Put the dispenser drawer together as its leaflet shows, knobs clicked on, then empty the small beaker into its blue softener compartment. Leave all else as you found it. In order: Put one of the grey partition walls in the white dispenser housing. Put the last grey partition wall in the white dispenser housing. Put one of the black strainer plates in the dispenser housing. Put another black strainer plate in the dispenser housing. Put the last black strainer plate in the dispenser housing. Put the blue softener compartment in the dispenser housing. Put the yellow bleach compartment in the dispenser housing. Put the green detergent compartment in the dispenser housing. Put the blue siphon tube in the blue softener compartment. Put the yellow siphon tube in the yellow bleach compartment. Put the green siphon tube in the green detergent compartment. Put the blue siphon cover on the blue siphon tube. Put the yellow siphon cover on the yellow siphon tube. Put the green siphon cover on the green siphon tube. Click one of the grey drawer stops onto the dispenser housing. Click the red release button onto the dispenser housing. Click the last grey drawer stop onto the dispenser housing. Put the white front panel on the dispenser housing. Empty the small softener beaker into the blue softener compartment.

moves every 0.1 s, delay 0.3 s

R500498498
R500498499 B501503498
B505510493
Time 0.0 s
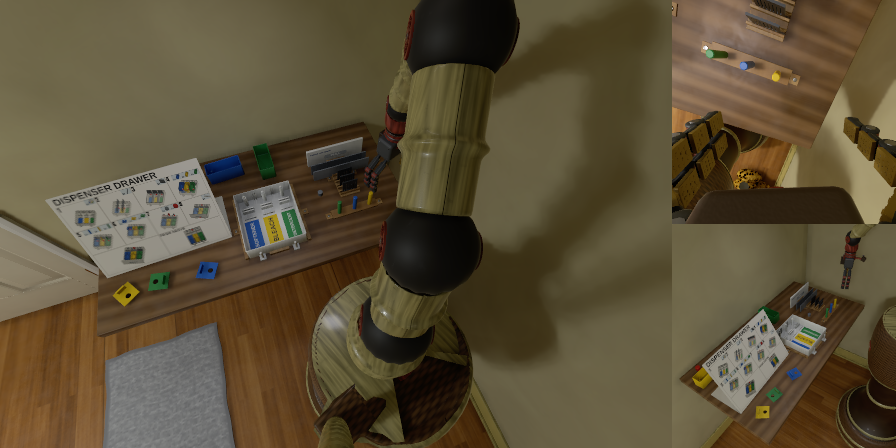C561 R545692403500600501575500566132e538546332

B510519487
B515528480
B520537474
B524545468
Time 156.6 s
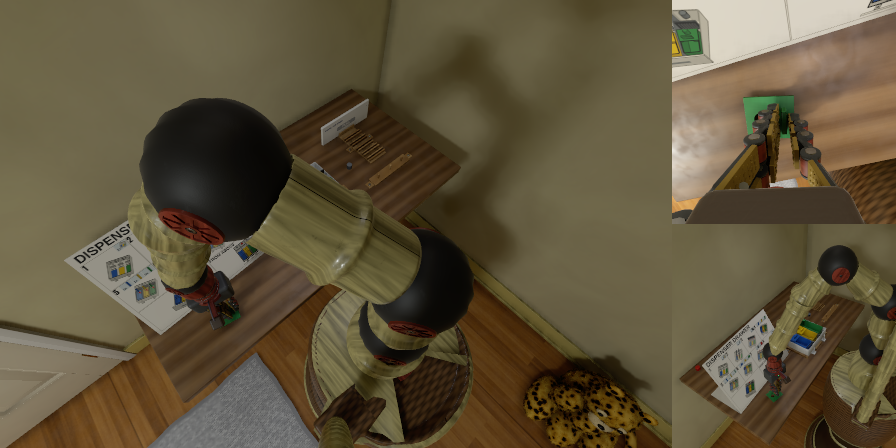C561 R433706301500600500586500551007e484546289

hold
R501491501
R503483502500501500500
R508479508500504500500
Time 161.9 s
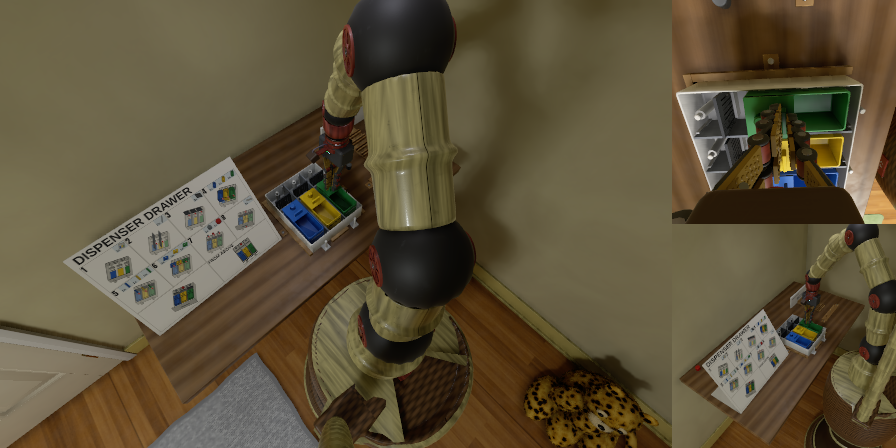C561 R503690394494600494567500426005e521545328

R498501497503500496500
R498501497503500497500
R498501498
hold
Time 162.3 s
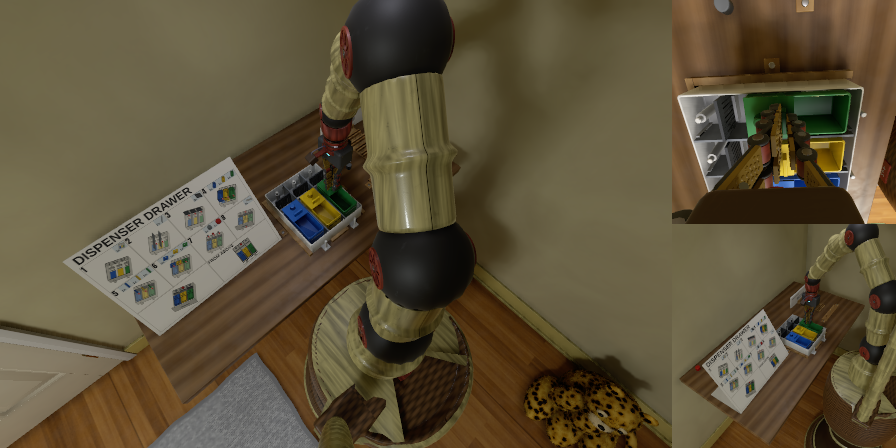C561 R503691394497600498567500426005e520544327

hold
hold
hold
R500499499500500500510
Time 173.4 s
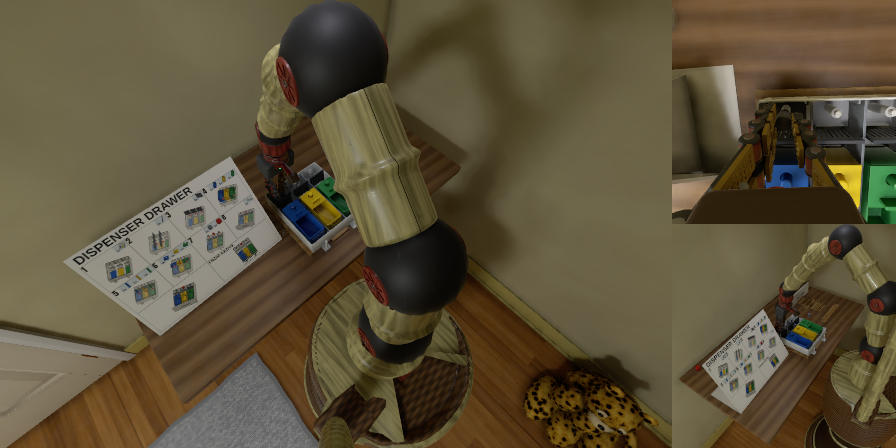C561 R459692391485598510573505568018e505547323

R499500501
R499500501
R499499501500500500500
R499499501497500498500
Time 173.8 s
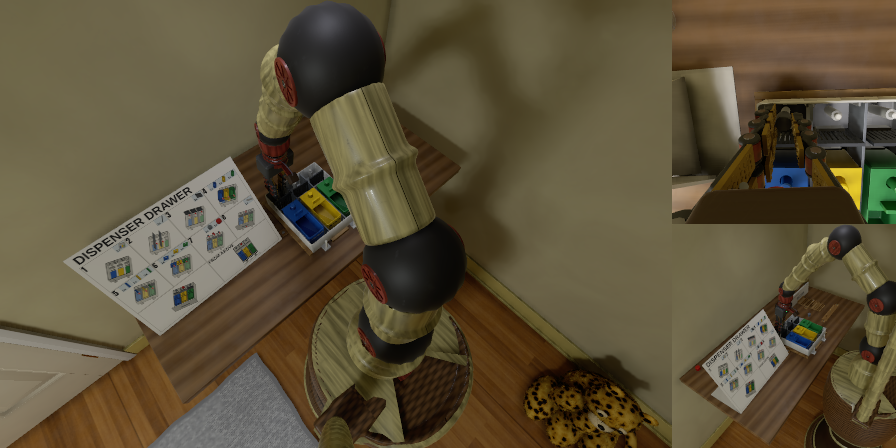C561 R458693392485598510573504568018e505548323

R499499501495500495500
R500500501496501496500
hold
hold
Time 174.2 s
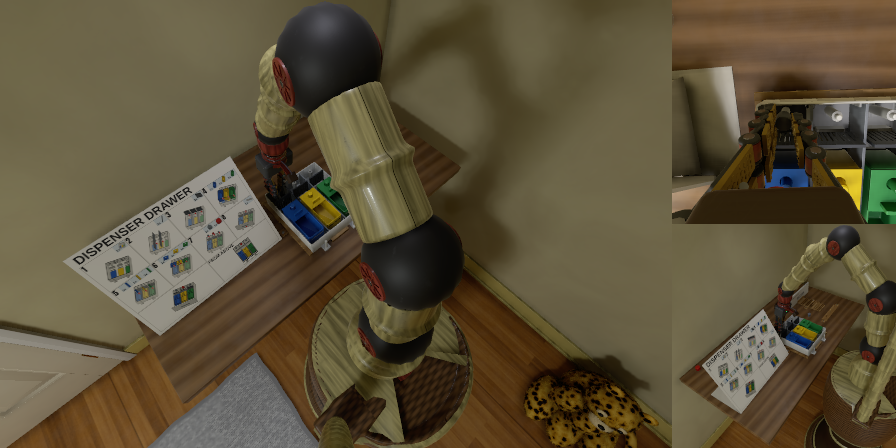C561 R458693392486599508573505568018e503548325

hold
R500498500496500497500
R499500501492500493500
R499502502491499492500
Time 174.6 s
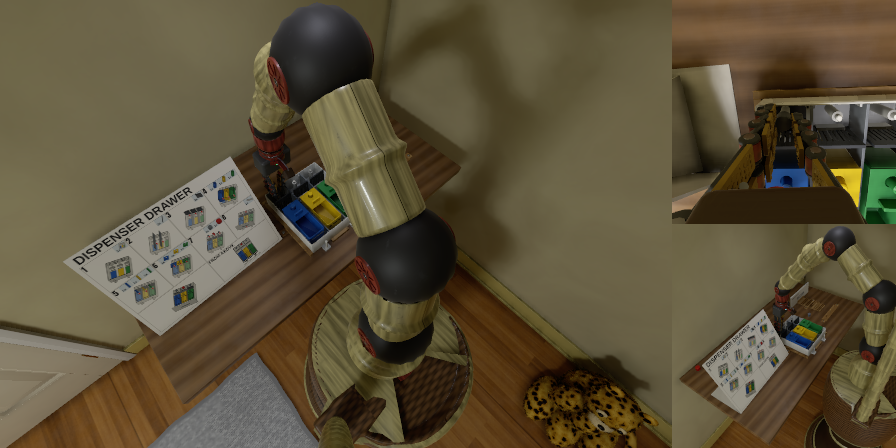C561 R458694392490599504574504567018e502549326

R500503501494500494500
R501504499
R502508498500500500500
R502511498
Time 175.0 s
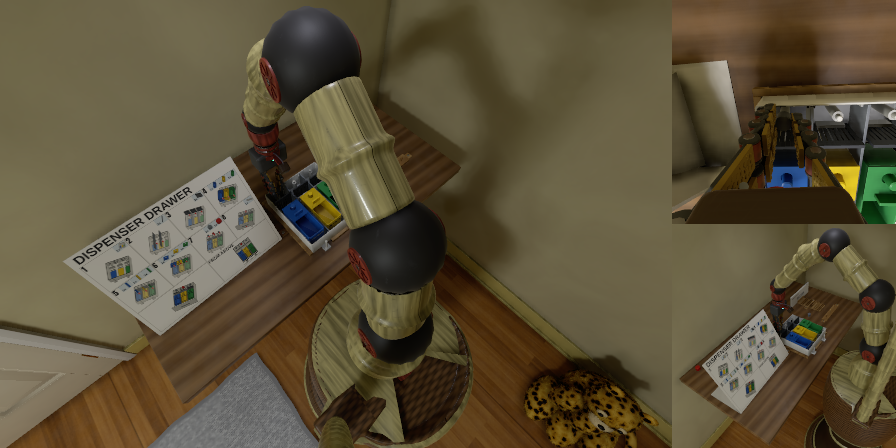C561 R457694393498600495574505567018e499553331

R502514497
R502515497
hold
hold
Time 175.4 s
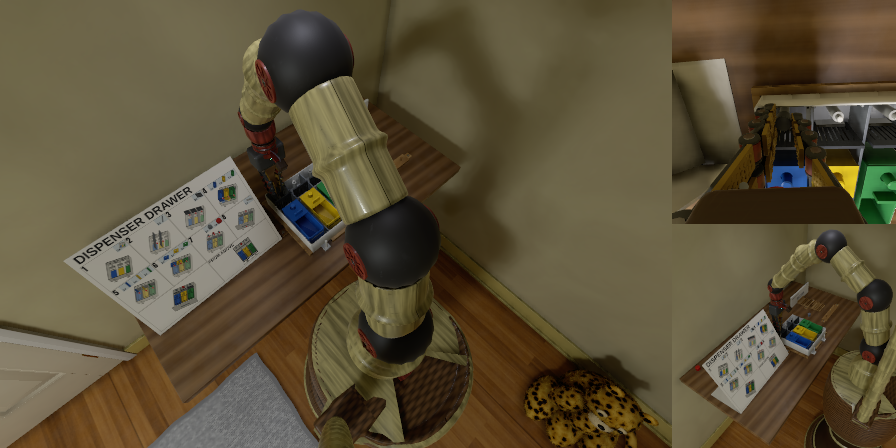C561 R457695394500600494574504567018e497554334

hold
hold
R503514497
R502510498
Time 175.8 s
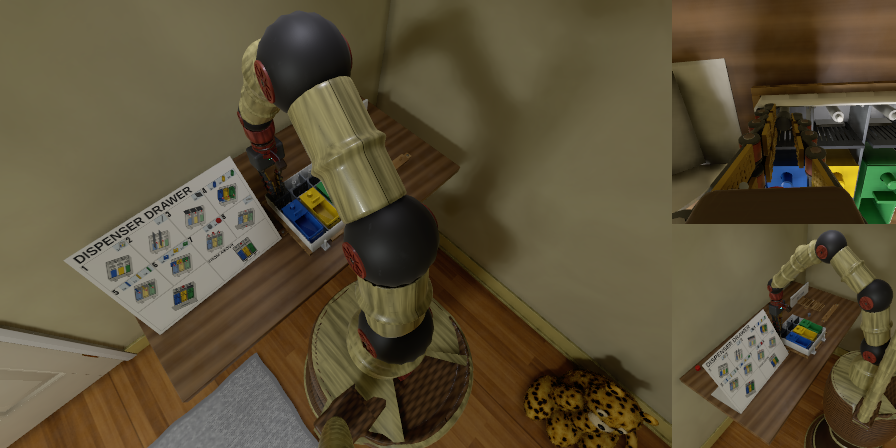C560 R456695394500600494574504567018e496554335

R502504498
R501499499
R501495499
R501494499
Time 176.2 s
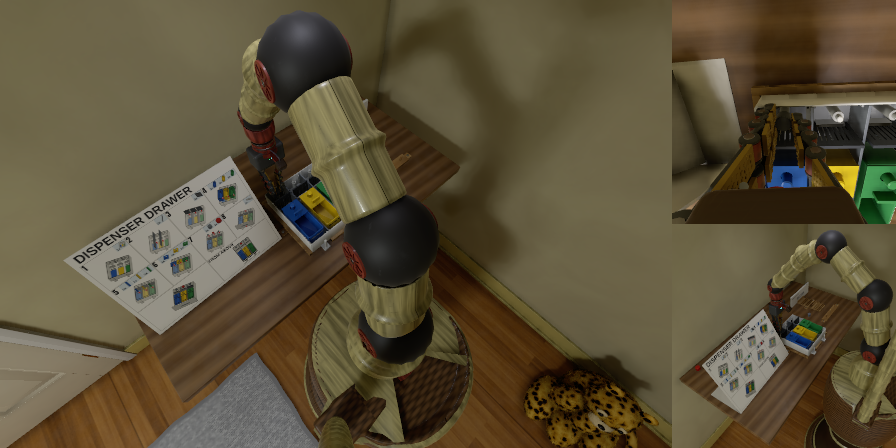C561 R456695394500600493574504567018e496554335

hold
hold
hold
hold
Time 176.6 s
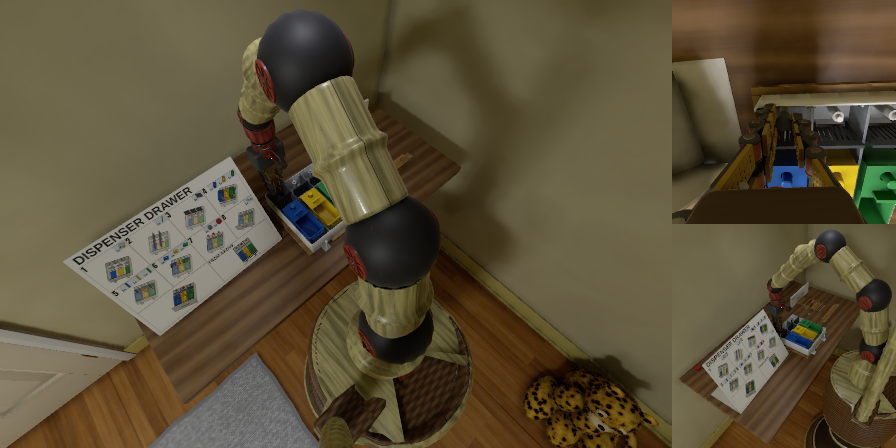C561 R457694392501600493574504567018e498553332

hold
hold
hold
R500498499500500500511
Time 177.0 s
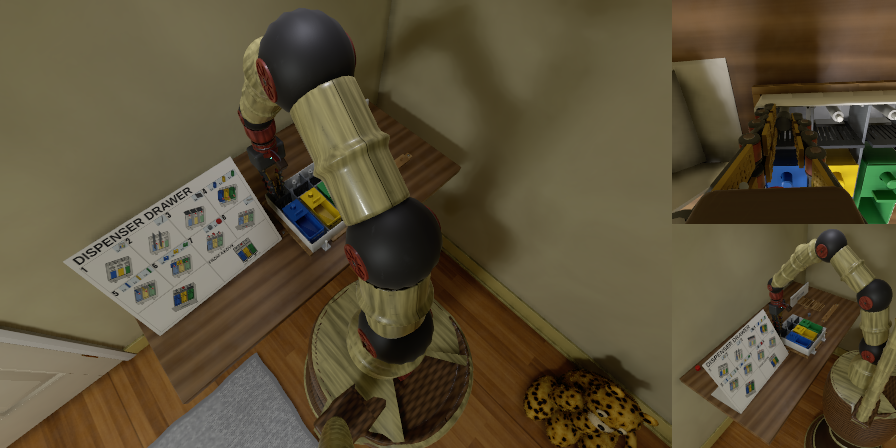C561 R457694392500600493574504567018e498553332

R500500500
hold
hold
hold
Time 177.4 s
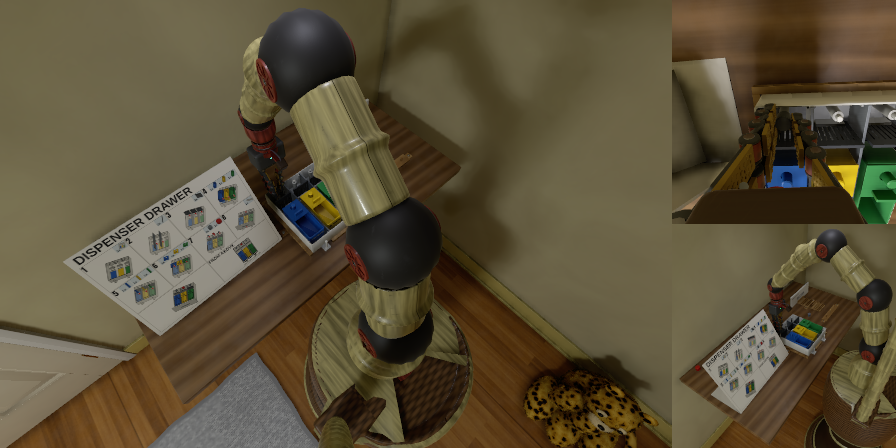C561 R457694392500600493574504567018e498553332

R502498498
R502491498
R501481499
R500467500
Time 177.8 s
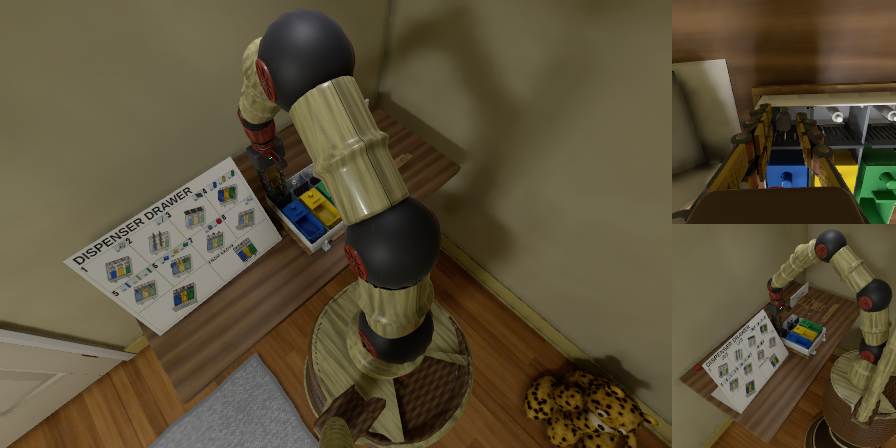C561 R457694393500600493574504567029e498553332

R501456499
R501447499
R501444499
R500443501
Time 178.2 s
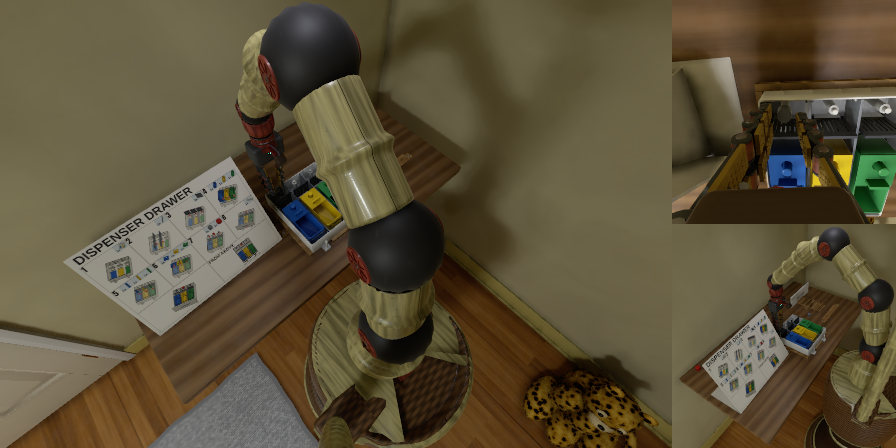C561 R457687392500600493574504567029e500550329

R500443500
R499443500
R498443499499500500511
R491447498500500500500
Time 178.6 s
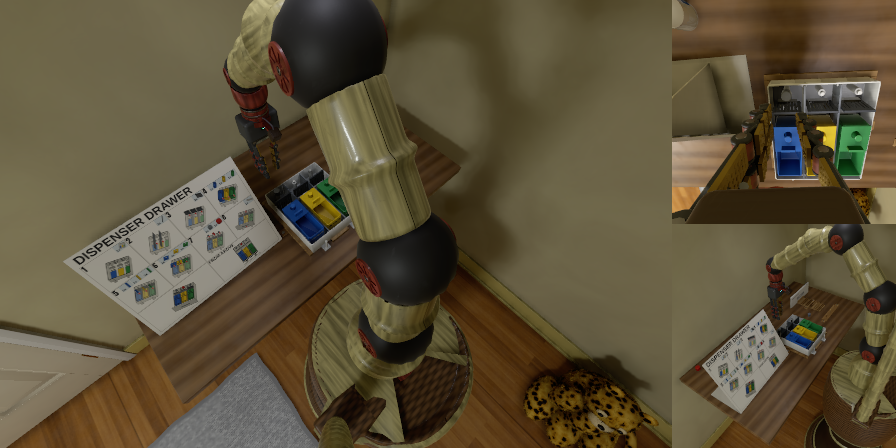C561 R457664393500600494574504567029e505542320

R483453495
R470465492501500501500
R459476489502500502500
R447489486503500502500
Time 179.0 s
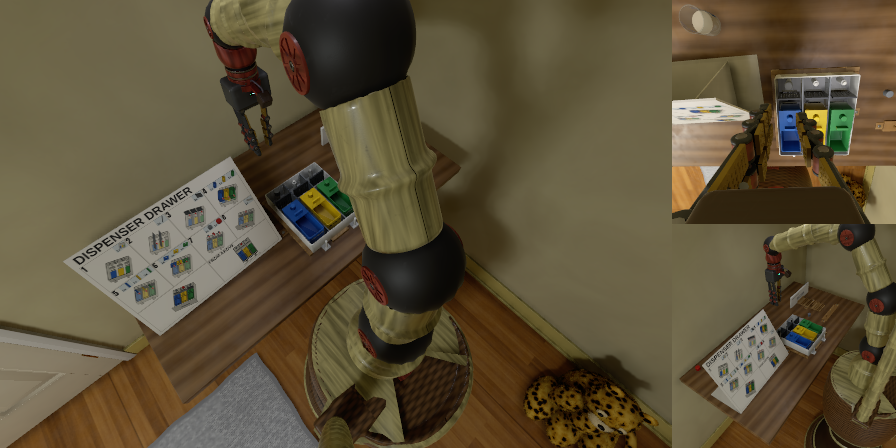C561 R455641392500600494574504567029e509536313

R440499484503500502500
R437510483503500502500
R438519483503500503500
R441528484503500503500
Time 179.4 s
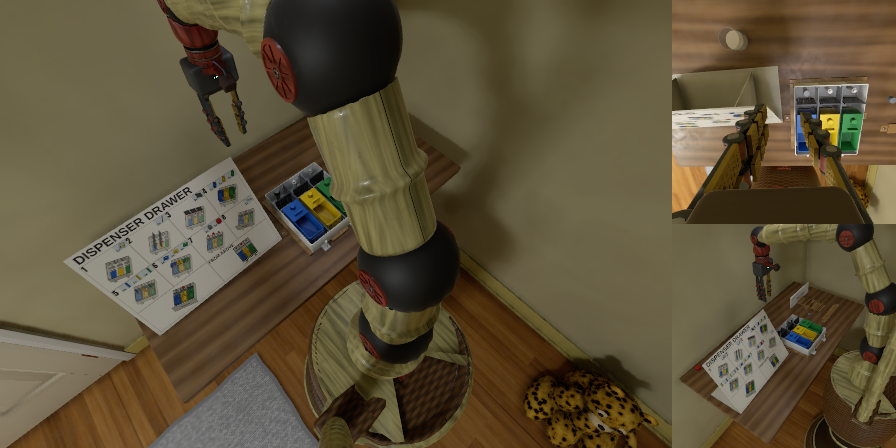C561 R439630388498600497574504567040e504536311

R445535485504500504500
R447540486
R448541487503500503500
R448542487503500503500
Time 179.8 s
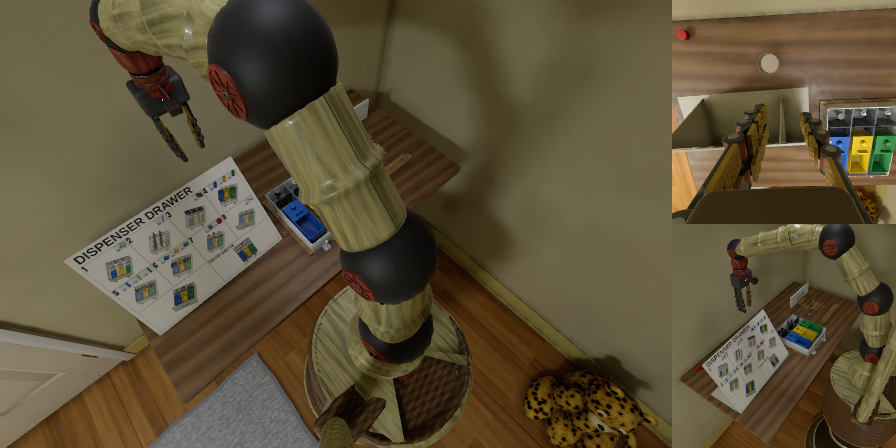C561 R413638381496600501574502567040e492541313

R449542486503500504500
R449542486504500504500
R449542487504500503500
R449542487503499503500
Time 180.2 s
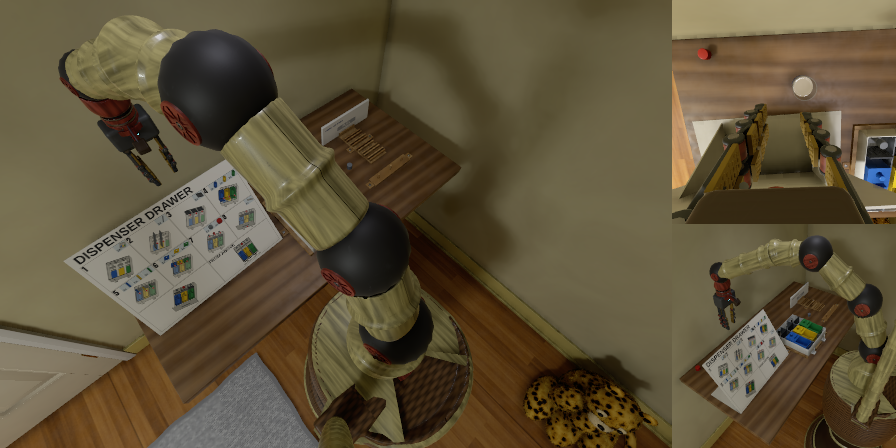C561 R390655375494600505574501567040e476551315

R449542487503499503500
R450541487503500503500
R451539487503500504500
R458535489503500503500
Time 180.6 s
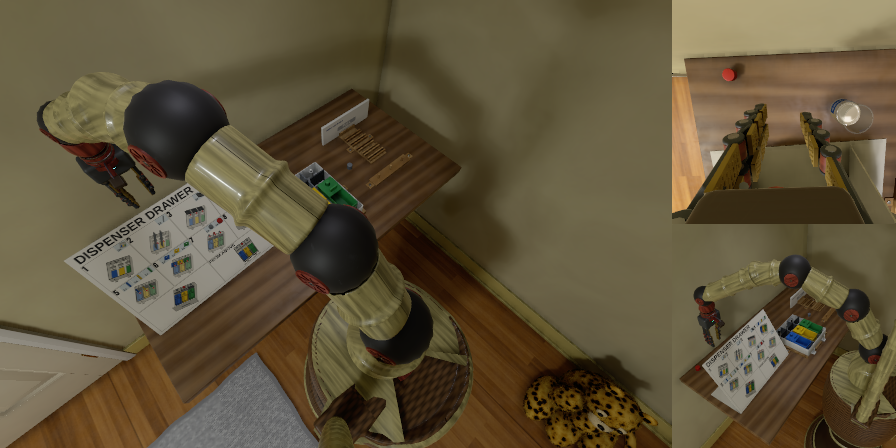C561 R368673370491599510574500567040e460565316

R466528491503500503500
R476519494
R486512497
R495505499
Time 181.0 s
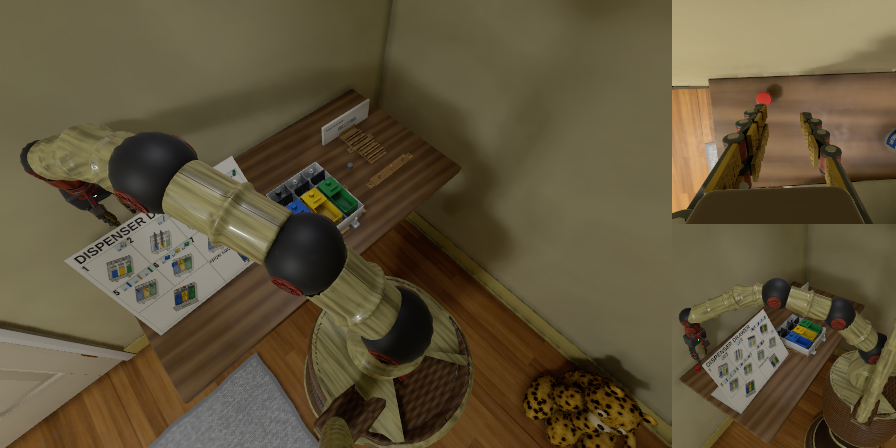C561 R347690364488598514574499567040e446583315

R500500500
hold
hold
hold
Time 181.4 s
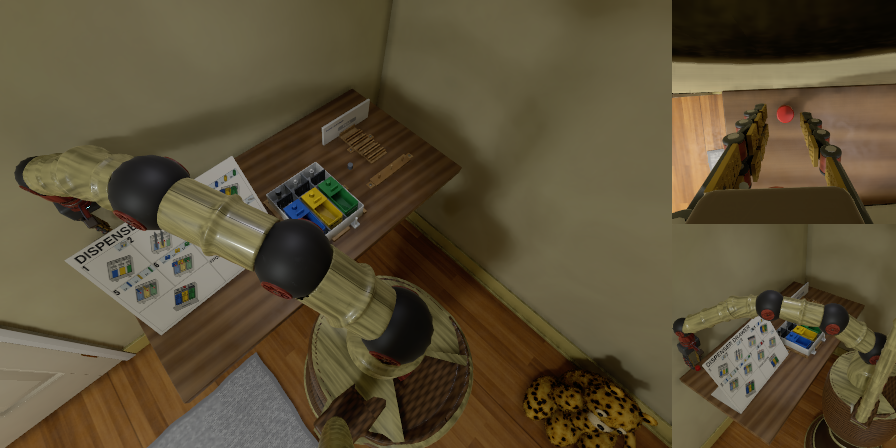C561 R340696362487598515574499567040e441591315

hold
hold
R502498500
hold
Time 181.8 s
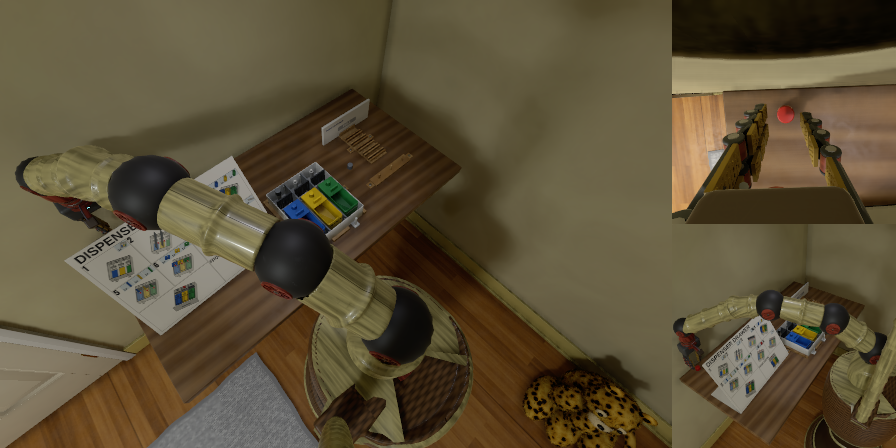C561 R339696362486598515574500567040e441591315

hold
R502503501
R502509501
R502516501
R502519501
R502517500
R502512500500500501460
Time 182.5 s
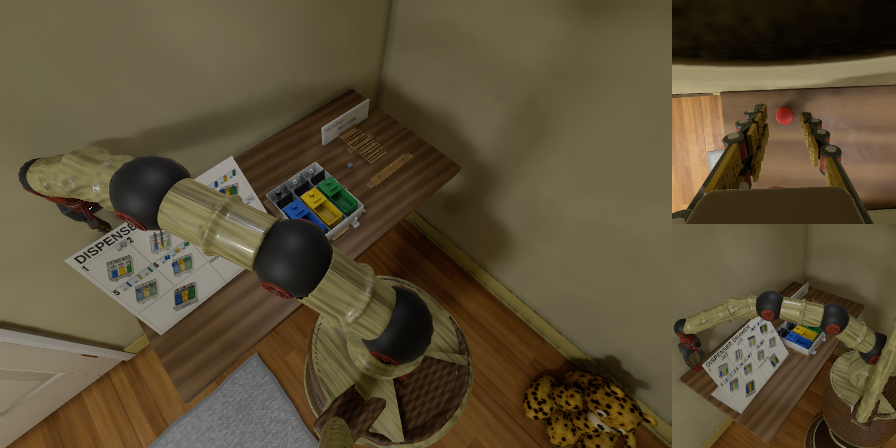C561 R339699363486598515574500567040e440592315

R502506500
R503502500
hold
hold
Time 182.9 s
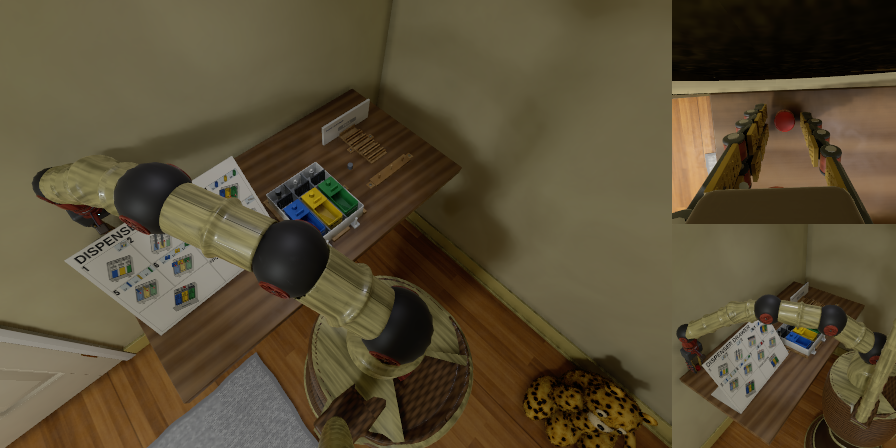C561 R339706363486598515574500567040e439596316

R501498499
hold
hold
R502498500
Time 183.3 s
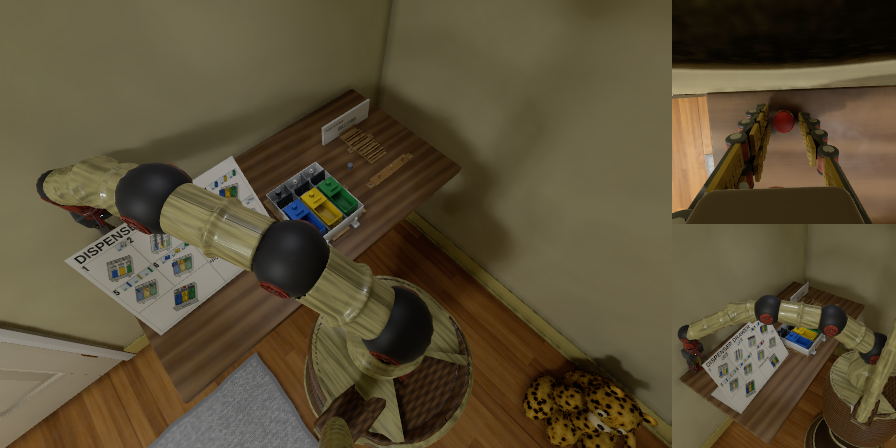C561 R340707363486598515574500567033e439596316

hold
hold
R502490500
R504482501
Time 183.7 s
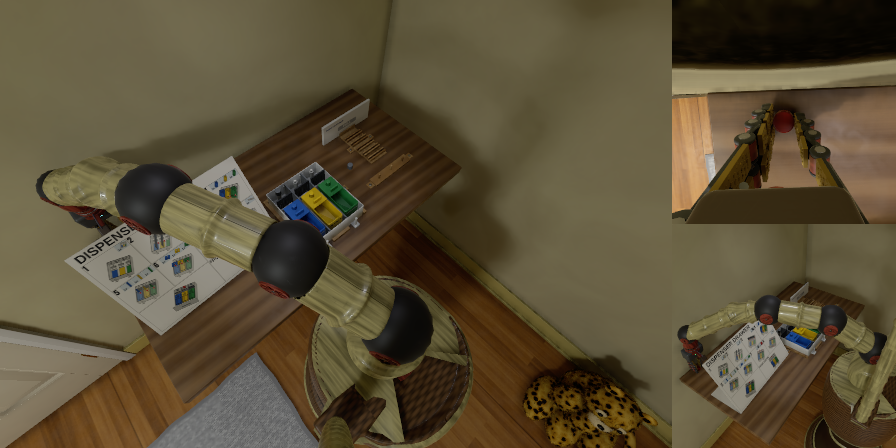C561 R339707363486598515574500567024e439596316

R511476505501500500500
R521476510501500500500
R531473517501500501500
R539470522501500501500
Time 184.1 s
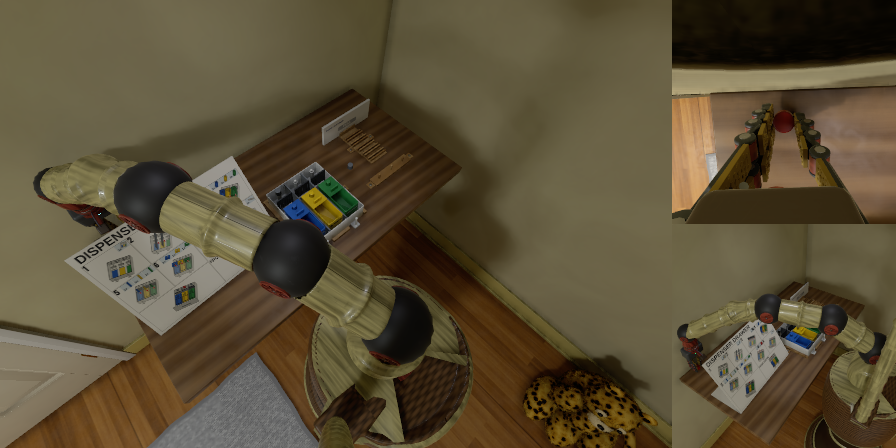C561 R340704363486598515574500567024e440594316

R546468526501500501500
R550466528502500501500
R551465529502500501500
R551465529502500501500
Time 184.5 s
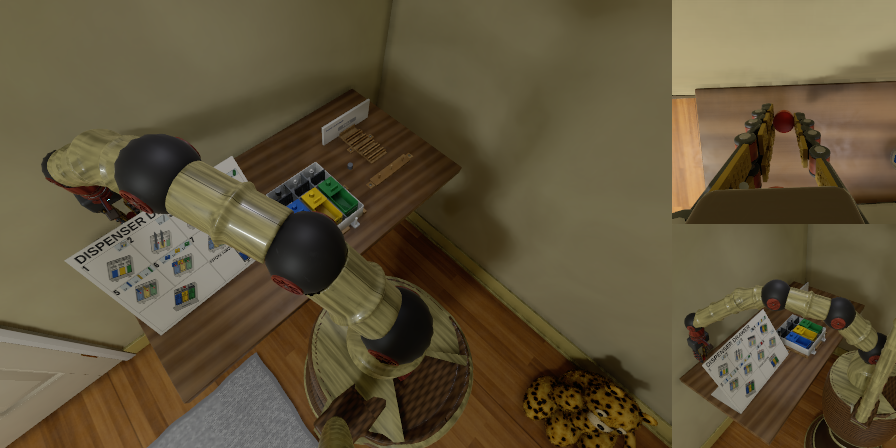C561 R351694370484597517574500567024e449581317

R551464529502500501500
R552465529502501501500
R551464529502501501500
R551465530502500501500
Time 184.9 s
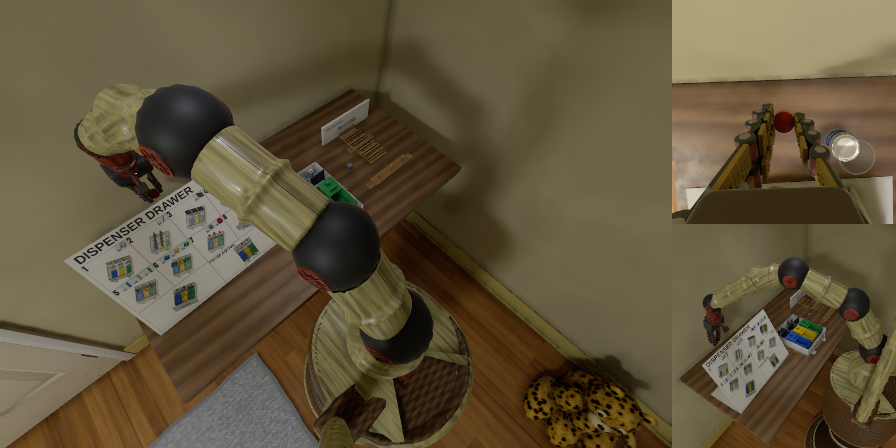C561 R372680382481596520574500568024e465564319

R552465530502500501500
R553467529
R556471526502500501500
R559478523502500501500
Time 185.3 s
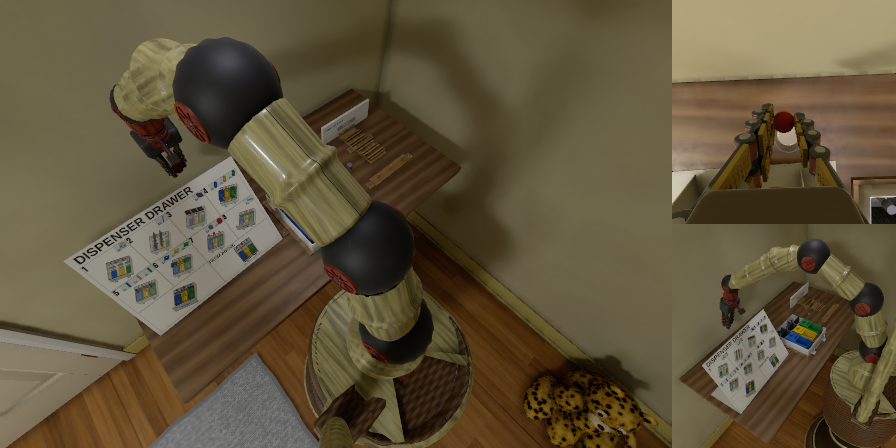C561 R393666395479595523574500567024e481552319

R562490518502501502500
R564501513502501502500
R563516505502500501500
R560526498502500501500
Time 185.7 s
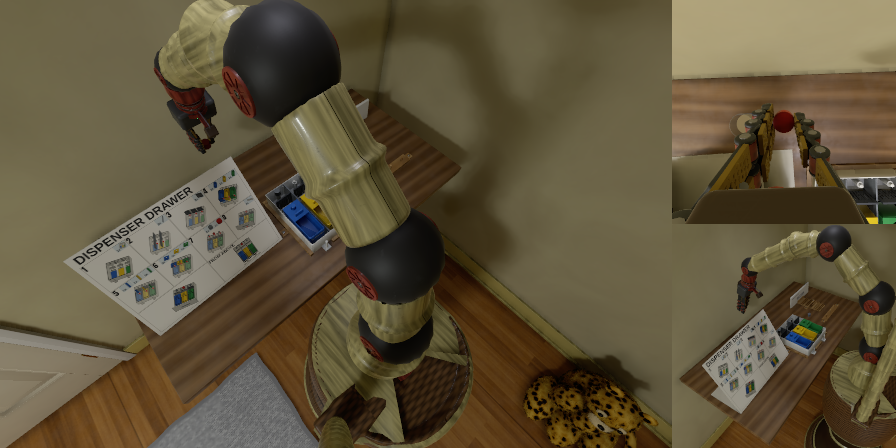C561 R416654406476594525574500568024e496544317

R555535492502500501500
R552539489502500501500
R549541487502501501500
R546539487
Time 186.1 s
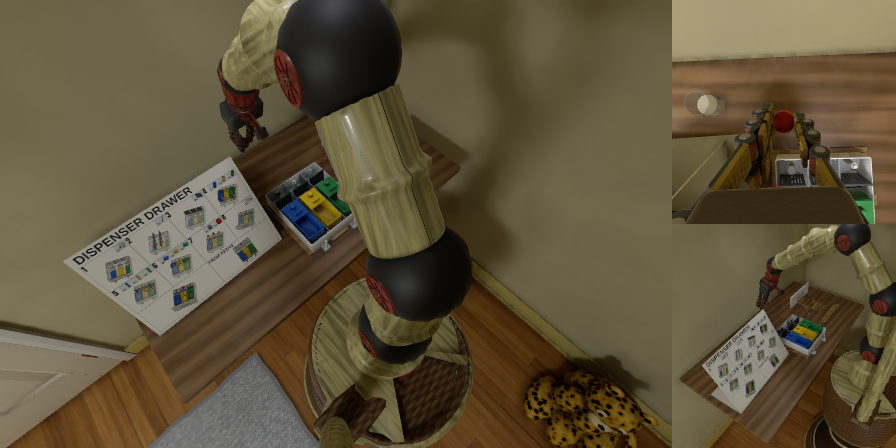C561 R442660409473592528574501567024e508540315

R539533488501500500500
R531526491
R520519494501500500500
R511513497
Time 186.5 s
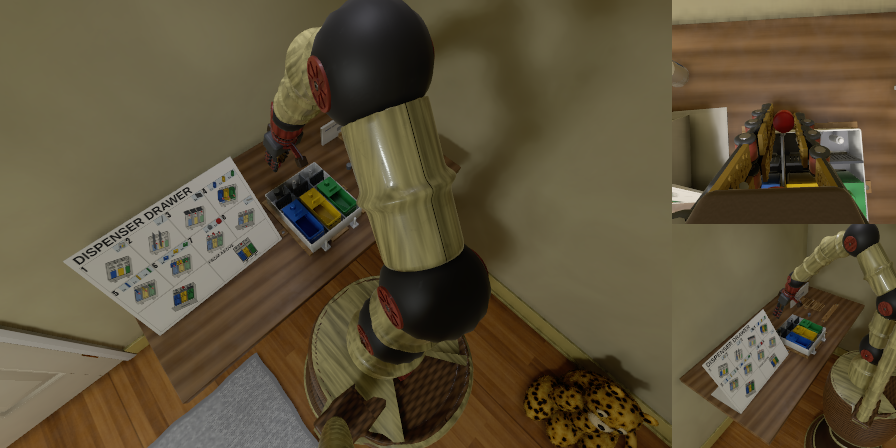C561 R463678404472591531574501567024e514543314

R504506498
hold
R501499499
hold
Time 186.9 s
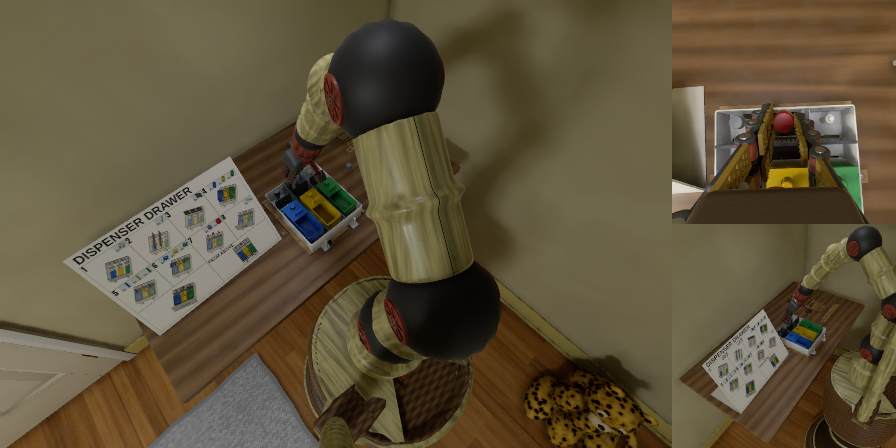C561 R472687402471590532574500567024e517547315

hold
hold
hold
hold
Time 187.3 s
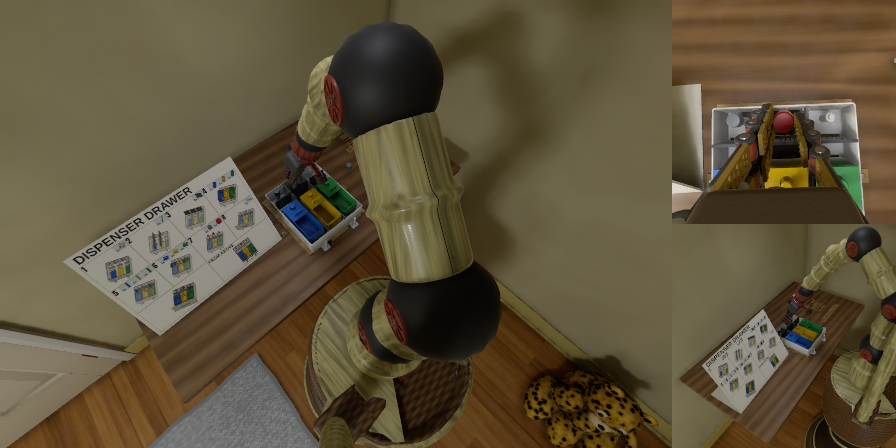C561 R472688402471590532574500567024e517548315

hold
hold
R500498499
R500498498
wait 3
R500506499
R501512499
R501512499
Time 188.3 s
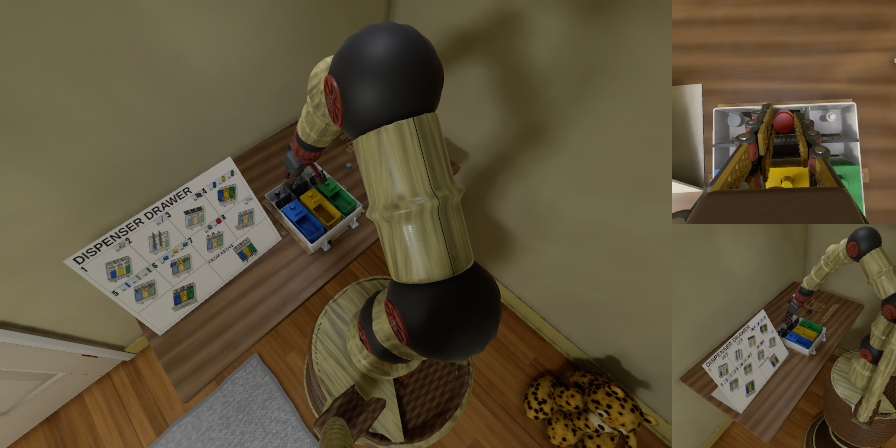C561 R472688402472590532574500567024e517547315

R501505500
R501502499
R500501499
R499501500
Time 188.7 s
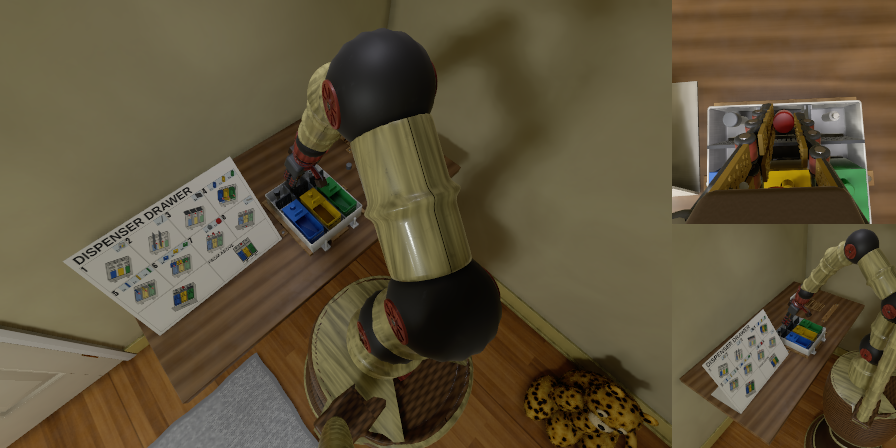C561 R472692402472591532574500567024e517550316

R499501501
R499500501
R499500501
R499499501
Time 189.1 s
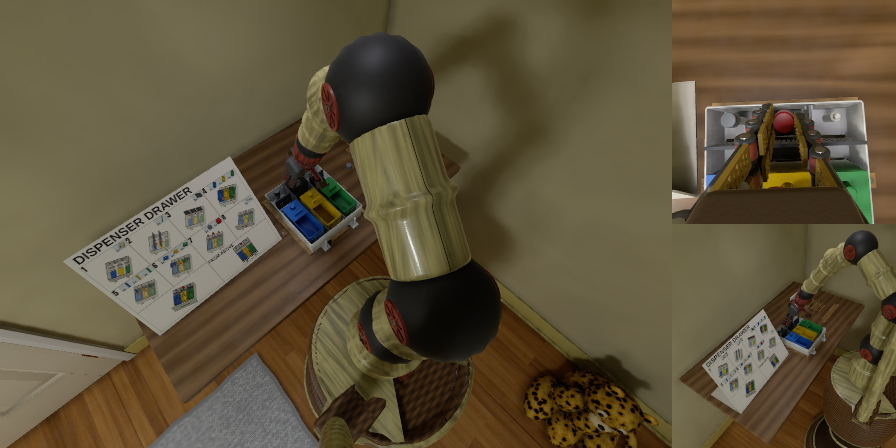C561 R472693402472590532574500567024e516551317

R499499501500500500500
R498499501497500498500
R499499501495500495500
R499499501496500496500
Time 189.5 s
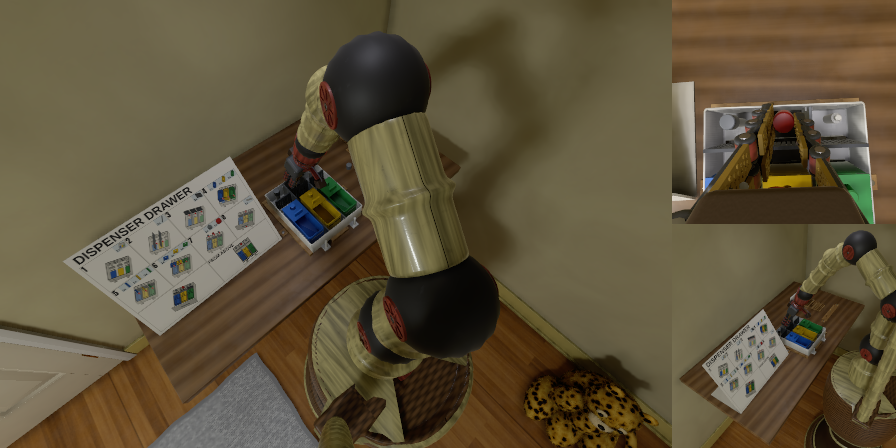C561 R471694402472591531574500567024e515551318

R500499500
hold
hold
hold
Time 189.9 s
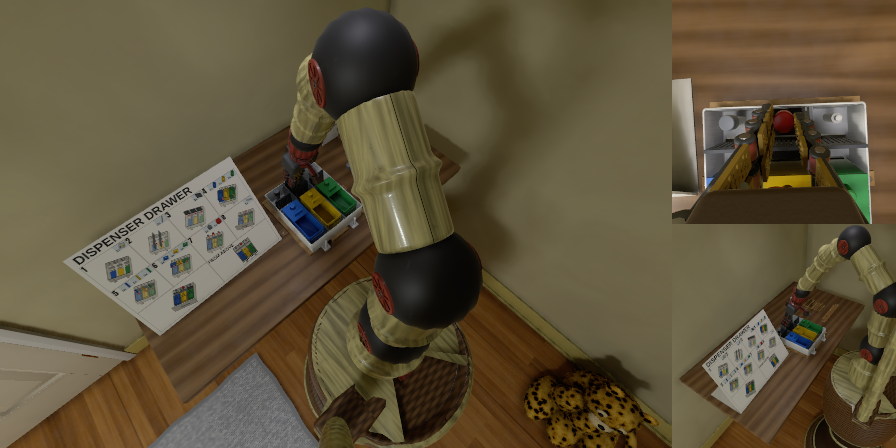C561 R471694402477594526574500567024e513548323

R499499500495500497500
R499500501492500493500
R499502502492500492500
R500503501494500494500
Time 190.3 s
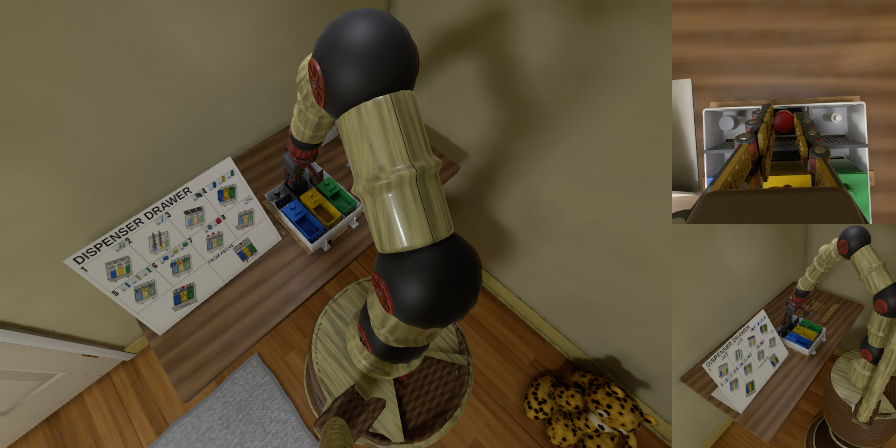C561 R471694403476594526574500567024e513549323

R501504499
R502508498
R502512498
R503515498
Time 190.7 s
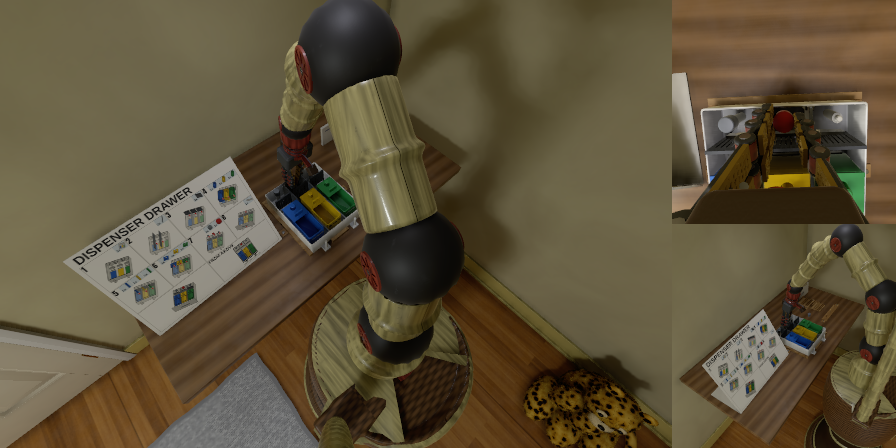C561 R471695403486598515574500567024e509549329

R503515498
hold
hold
R502510498
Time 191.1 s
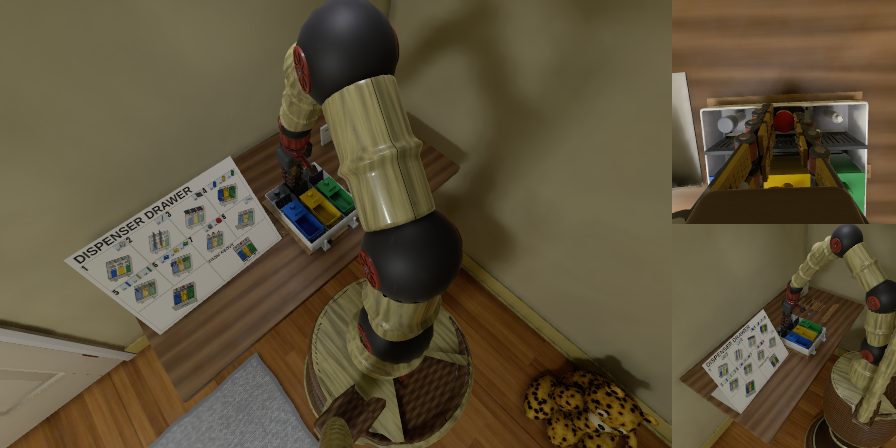C560 R470695405485597517574500567024e508549331

R502504499
R501499499
R501494499
hold
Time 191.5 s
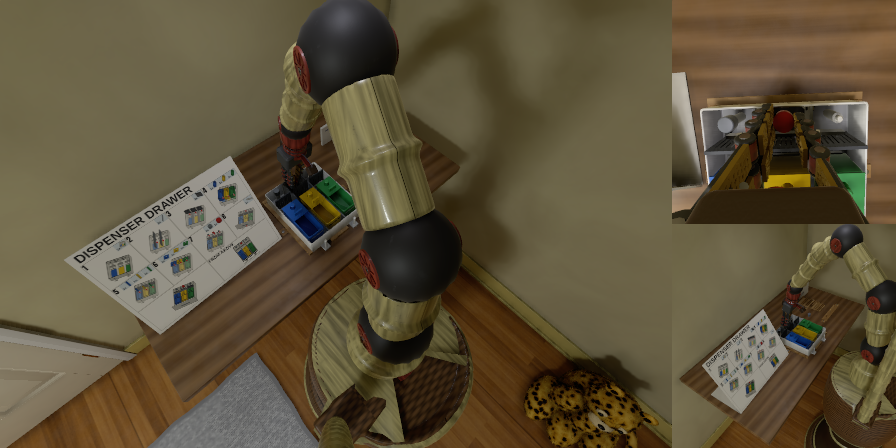C560 R470695405485597517574500567024e508549331

R501493500
hold
hold
hold
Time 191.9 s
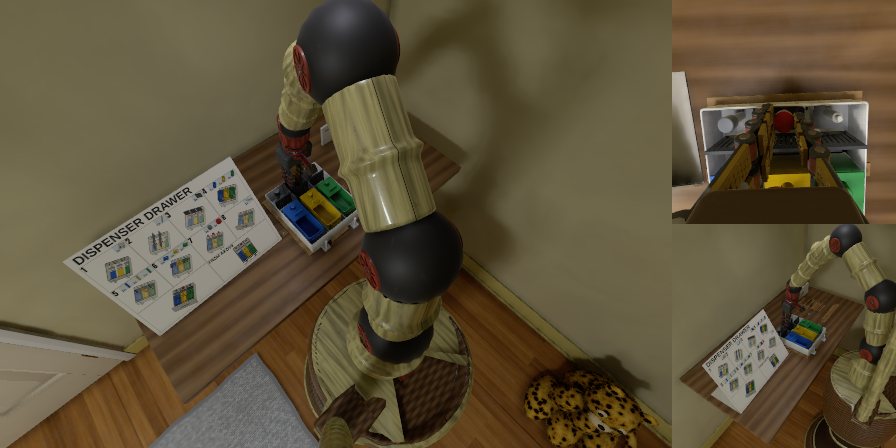C561 R471695403486598515574500567024e509549328

hold
R500498500500500500511
R500499500
R500499499
R500498499
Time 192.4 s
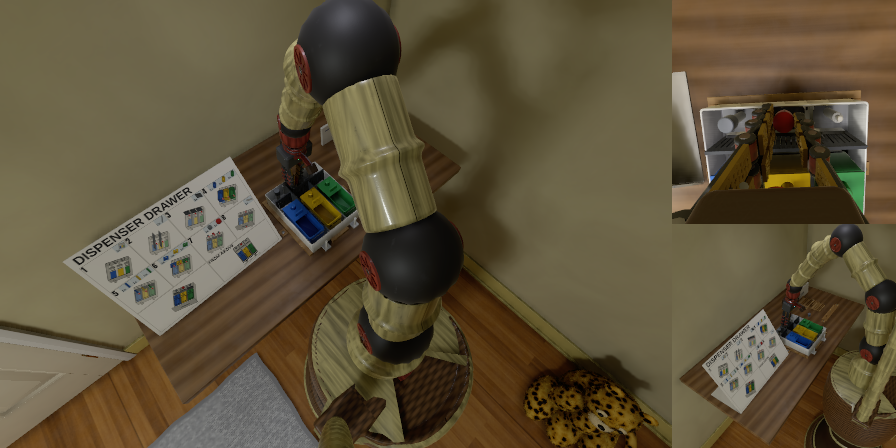C561 R471694403486598515575500567024e509548328

hold
R501498498
R501491499
R502483500
